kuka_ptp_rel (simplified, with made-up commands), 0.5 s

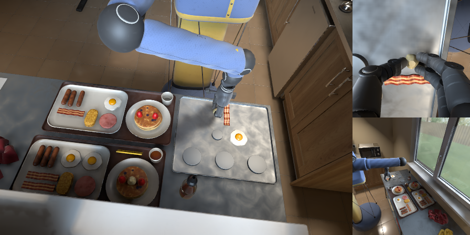R joints 90 15 -116 119 -67 -11 21, 526 34 27, -2 0 -100, -98 17 2, 16, tips 0 -19 176, 15 19 178, -15 19 178. Torso joints 748. Base. Camera 1116 -227 938, -51 6 -86, -1 100 7

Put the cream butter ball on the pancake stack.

PTP_REL {A1 0.45, A2 0.08, A3 0.36, A4 0.53, A5 -0.34, A6 0.39, A7 0.46}
GRIP(0.0)
